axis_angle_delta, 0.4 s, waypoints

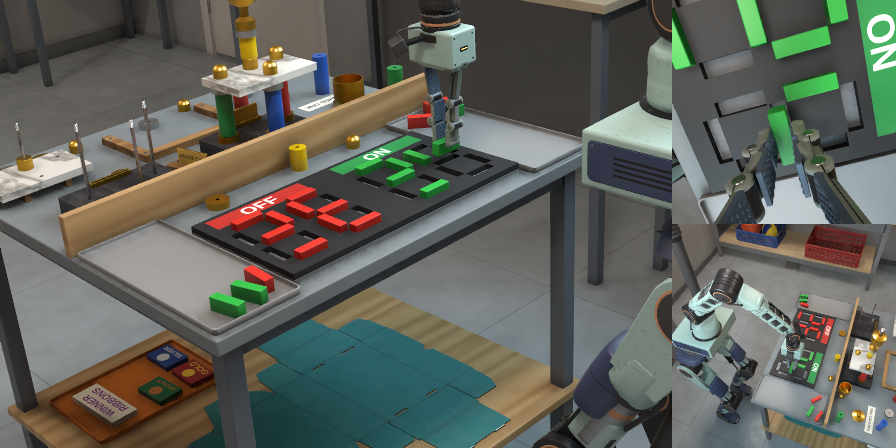R 473 18 67, 0 0 -100, 100 -2 0, 15. Base. Camera -705 1305 750, 68 -59 -43, -68 -72 -8

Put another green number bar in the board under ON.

position: 0.0 0.0 -0.8; rotation: -0.81 -0.53 -0.25 0.4; gripper: 0.9
base: 0.0 0.0 0.0
